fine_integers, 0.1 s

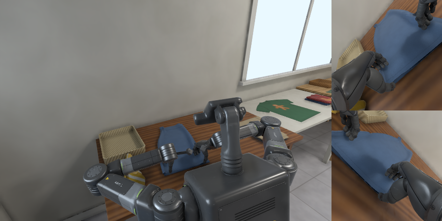R 438 -98 37, 8 2 -100, 97 24 8, 55, tips 15 12 125, 21 82 125, 4 82 125, -13 83 122, -28 85 109. L 439 95 37, 7 -1 -100, -98 20 -7, 56, tips 15 -12 124, 21 -82 125, 4 -82 125, -13 -82 122, -28 -85 109. Base. Camera -243 322 701, 86 -28 -41, -33 -94 -5
43837,-9760,3745,19068,24326,1054,5513,1508,1178,12451,2112,8197,12521,407,8183,12489,-1254,8253,12156,-2799,8461,10943,43900,9523,3658,-19534,23966,-878,5565,1498,-1159,12436,2066,-8242,12524,424,-8206,12516,-1259,-8234,12196,-2766,-8476,10915,0,0,0

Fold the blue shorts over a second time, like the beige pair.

43831,-9756,2141,19063,24288,1123,5550,1514,1157,12450,2108,8262,12522,410,8200,12491,-1249,8252,12157,-2787,8459,10944,43902,9516,2154,-19510,23940,-1065,5635,1512,-1097,12436,2062,-8261,12524,427,-8223,12519,-1257,-8252,12197,-2756,-8474,10916,-2,-1,0
